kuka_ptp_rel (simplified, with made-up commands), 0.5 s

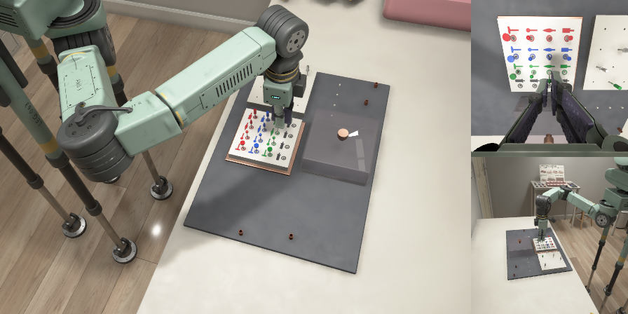R joints 53 103 -79 113 -74 94 -123, 664 45 864, 1 1 -100, -10 100 1, 5. Torso joints 563. Base. Camera 856 -524 1628, -27 48 -83, 92 40 -6

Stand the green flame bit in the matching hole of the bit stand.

PTP_REL {A1 0.32, A2 -0.05, A3 -1.50, A4 0.76, A5 -0.61, A6 -1.52, A7 0.03}
GRIP(0.0)
